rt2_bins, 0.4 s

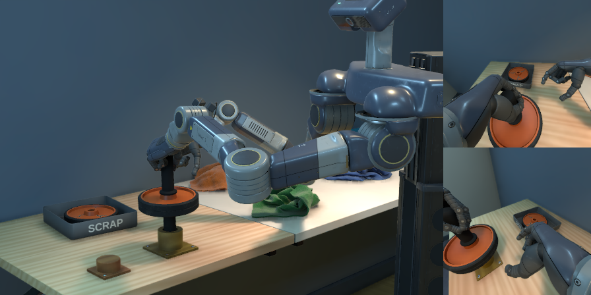R 493 -350 186, 15 59 -79, 97 -25 0, 43, tips 15 7 124, 15 87 126, 6 43 74, -10 40 66, -21 39 59. L 527 -214 230, -22 -51 -83, -88 47 -5, 0, tips 18 -40 122, 22 -49 123, 7 -57 127, -10 -44 56, -22 -42 51. Base. Camera 566 1547 647, -10 -97 -20, -99 10 0

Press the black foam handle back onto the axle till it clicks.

0 128 128 128 128 128 128 141 128 128 128 128 128 128 128 128 128 128 128 128 128 128 128 128 129 126 128 128 128 238 127 146 135 129 117 132 129 114 133 128 128 128 128 128 128 128 128 128
